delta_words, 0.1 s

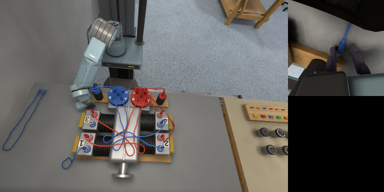R -249 858 360, 16 99 -3, -86 12 -50, 29. Base. Camera 883, 9 88 46, 99 -10 0

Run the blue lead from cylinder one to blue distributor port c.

R right 1 down 9 tipaway 0 B500500500
